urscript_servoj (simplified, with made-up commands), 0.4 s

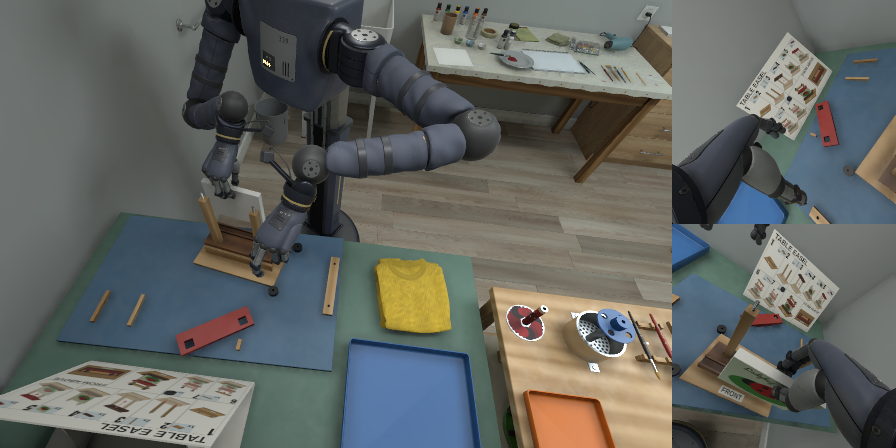R joints 32 6 -62 121 5 -105 49, 394 61 238, -1 -1 -100, 95 31 -1, 10, tips 16 33 124, 25 57 125, 7 59 125, -10 43 56, -22 42 51. L joints 91 78 -100 124 54 -59 57, 487 320 299, 0 0 -100, -100 0 0, 92, tips 15 7 124, 24 -100 125, 6 -101 125, -10 -40 66, -21 -39 60. Torso joints 782. Base. Camera 738 629 922, -51 -33 -80, -61 79 6
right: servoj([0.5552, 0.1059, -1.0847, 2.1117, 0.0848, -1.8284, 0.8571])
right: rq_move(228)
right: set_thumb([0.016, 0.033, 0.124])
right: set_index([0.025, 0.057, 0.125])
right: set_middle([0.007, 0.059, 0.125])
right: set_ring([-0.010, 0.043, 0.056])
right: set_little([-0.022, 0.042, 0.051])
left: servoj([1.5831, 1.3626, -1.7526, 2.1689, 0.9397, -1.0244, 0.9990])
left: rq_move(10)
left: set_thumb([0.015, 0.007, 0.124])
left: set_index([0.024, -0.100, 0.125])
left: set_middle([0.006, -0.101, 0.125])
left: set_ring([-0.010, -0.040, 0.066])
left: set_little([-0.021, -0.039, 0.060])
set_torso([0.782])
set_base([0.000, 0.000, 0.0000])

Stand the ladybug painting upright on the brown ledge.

right: servoj([0.5701, 0.0198, -1.1191, 1.8945, 0.0430, -1.7011, 0.8815])
right: rq_move(255)
right: set_thumb([0.020, 0.059, 0.114])
right: set_index([0.021, 0.043, 0.120])
right: set_middle([0.006, 0.048, 0.120])
right: set_little([-0.021, 0.042, 0.051])
left: servoj([1.5824, 1.3626, -1.7530, 2.1714, 0.9372, -1.0250, 1.0020])
left: rq_move(12)
left: set_thumb([0.015, 0.006, 0.124])
left: set_index([0.024, -0.101, 0.126])
left: set_little([-0.022, -0.039, 0.059])
set_base([0.000, 0.000, 0.0001])
